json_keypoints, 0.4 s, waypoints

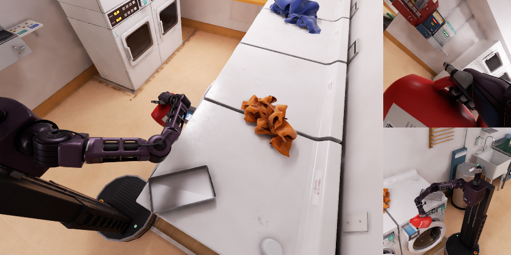R 543 -197 84, 17 35 -92, 18 91 38, 0, tips 55 80 67, 19 31 53, 4 30 46, -9 29 42, -23 29 48. Camera 65 -646 805, 48 27 -84, 47 -88 -2
{"arm": {"points": [522.7, -239.8, 194.0, 541.3, -206.5, 79.7, 545.0, -188.4, 87.4], "thumb": [54.6, 80.4, 67.0], "index": [18.8, 30.6, 52.7], "middle": [4.2, 30.0, 46.3], "ring": [-9.5, 28.9, 41.6], "little": [-22.9, 29.0, 48.1]}}

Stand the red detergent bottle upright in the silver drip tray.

{"arm": {"points": [521.9, -239.6, 197.7, 540.8, -207.3, 83.2, 544.6, -188.8, 90.8], "thumb": [53.9, 80.6, 67.3], "index": [19.1, 32.0, 49.7], "middle": [4.8, 33.3, 46.3], "ring": [-9.9, 29.9, 40.4], "little": [-23.5, 30.7, 47.1]}}
